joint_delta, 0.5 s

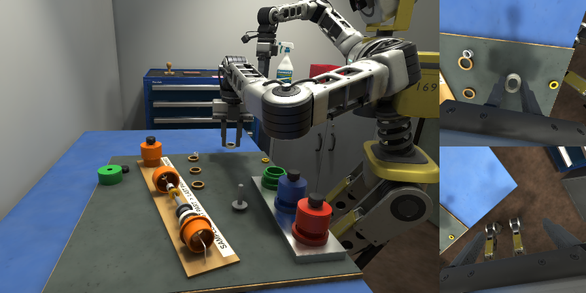R joints 137 38 -123 110 -56 79 -122, 391 -157 1044, 0 0 -100, 0 -100 0, 110. L joints 68 47 -67 111 78 -101 -11, 414 195 893, 1 0 -100, -94 -34 -1, 30. Torso joints 372. Base. Camera 218 941 1170, 28 -89 -35, -95 -30 3

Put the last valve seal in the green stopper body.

L470747568695599514391496 B500500500
